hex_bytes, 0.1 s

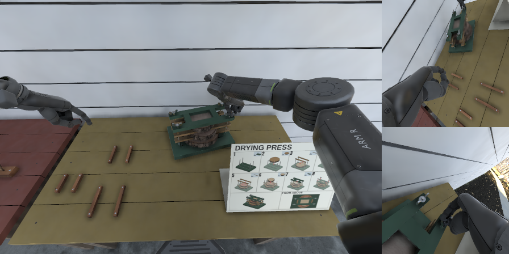R 190 497 557, 1 100 1, 88 -1 48, 0, tips -4 48 117, 19 46 121, 3 59 125, -10 43 56, -22 42 51. L -386 350 311, -11 98 -17, -53 -21 -82, 0, tips 33 -78 94, 28 -110 121, 5 -40 64, -10 -37 59, -22 -37 55. Base. Camera 688, 0 73 68, 100 0 0

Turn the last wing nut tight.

800800800800800800FFF8008008007F27DD7F37FD7E17F8800800800800800800800800800800800800FFF800800800800800800800800800800800800800800800800800800
